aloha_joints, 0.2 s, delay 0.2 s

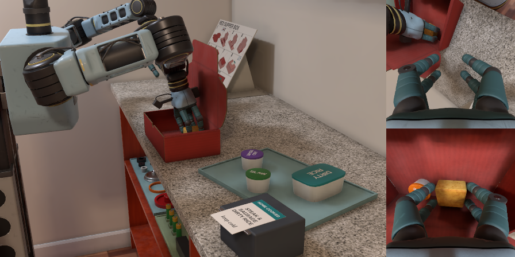R joints 107 6 -112 95 92 -72 -7, 456 25 912, 22 -7 -97, -6 99 -9, 56, tips 18 -35 131, 19 36 131, -19 36 131, -19 -36 131. L joints 84 77 -64 122 109 -81 -19, 424 219 1065, 20 -43 -88, -37 80 -47, 40, tips 19 28 131, 19 -28 131, -19 -28 131, -19 28 131. Torso joints 672. Base. Camera 106 -1283 1389, 25 91 -33, 96 -27 -3
[1.466, 1.352, -1.118, 2.128, 1.898, -1.413, -0.331, 0.36, 0.019, 0.028, 0.131, 0.019, -0.028, 0.131, -0.019, -0.028, 0.131, -0.019, 0.028, 0.131, 1.863, 0.110, -1.963, 1.651, 1.601, -1.253, -0.126, 0.50, 0.018, -0.035, 0.131, 0.019, 0.036, 0.131, -0.019, 0.036, 0.131, -0.019, -0.036, 0.131, 0.672, 0.000, 0.000, 0.000]

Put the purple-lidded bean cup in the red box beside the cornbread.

[1.466, 1.352, -1.118, 2.129, 1.898, -1.413, -0.330, 0.36, 0.019, 0.029, 0.131, 0.019, -0.028, 0.131, -0.019, -0.028, 0.131, -0.019, 0.029, 0.131, 1.980, 0.174, -1.854, 1.707, 1.711, -1.369, -0.168, 0.50, 0.018, -0.036, 0.131, 0.019, 0.036, 0.131, -0.019, 0.036, 0.131, -0.019, -0.037, 0.131, 0.672, 0.000, 0.000, 0.000]
